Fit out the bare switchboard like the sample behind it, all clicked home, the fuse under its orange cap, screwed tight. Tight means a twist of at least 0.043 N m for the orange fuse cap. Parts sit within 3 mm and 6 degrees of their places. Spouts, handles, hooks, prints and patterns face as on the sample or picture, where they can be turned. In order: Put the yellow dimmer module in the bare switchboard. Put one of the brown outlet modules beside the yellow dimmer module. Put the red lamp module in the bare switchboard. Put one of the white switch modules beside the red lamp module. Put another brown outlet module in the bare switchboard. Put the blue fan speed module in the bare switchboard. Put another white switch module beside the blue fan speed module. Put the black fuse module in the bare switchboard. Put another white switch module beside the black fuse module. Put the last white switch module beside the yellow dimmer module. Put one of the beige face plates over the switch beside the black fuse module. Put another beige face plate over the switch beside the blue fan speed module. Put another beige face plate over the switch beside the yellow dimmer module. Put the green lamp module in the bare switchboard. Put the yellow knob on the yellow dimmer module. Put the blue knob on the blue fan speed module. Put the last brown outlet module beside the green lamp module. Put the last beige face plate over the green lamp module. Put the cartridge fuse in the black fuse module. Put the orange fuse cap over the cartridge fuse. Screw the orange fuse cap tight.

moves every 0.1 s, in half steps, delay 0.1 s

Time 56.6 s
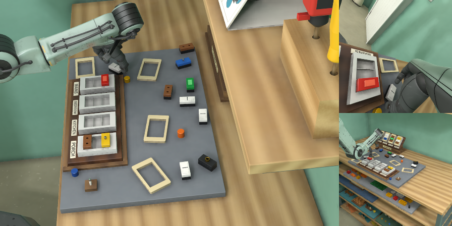C543 R447757584517597520424500565036t520518649i519594650m508552590r486549580e384706527

R500508500t500508500i500493500
Rt500511500i501490500
R500502500t500502500i500496500
Rt500504499i500495499m500500499r500500499
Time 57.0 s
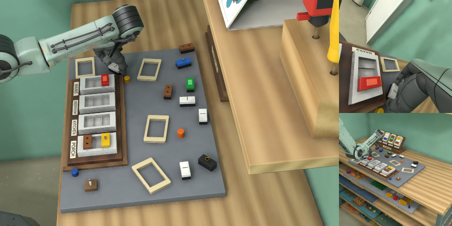C543 R447758584517597520424500565024t520526649i520587650m508552590r486549580e384706527

Rt501508498i501491498m500500496r500500497
Rt501513497i502487497r500500496
Rm500500496
Rm500500496r500500497
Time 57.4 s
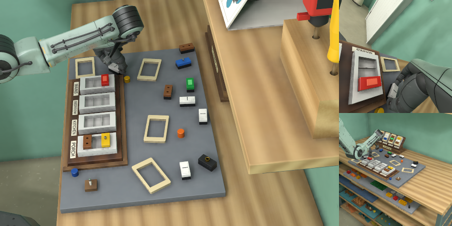C543 R447758584517597520424500565022t520527648i520585650m508552586r486549576e384706527

R501486498m500500496r500500497
R500466496500502500500m500500496r500500497
R498444482500510500500m500500496r500501497
R496428460500522500500m500500496r500501497
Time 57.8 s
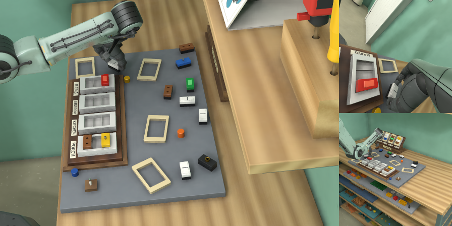C543 R447753583517597519425500566022t520527648i520585649m508552581r487549573e384706527

R493436438502534501500
R490464419501544503500m500501497r500501497
R489488408499550502500
R490498407500552500500
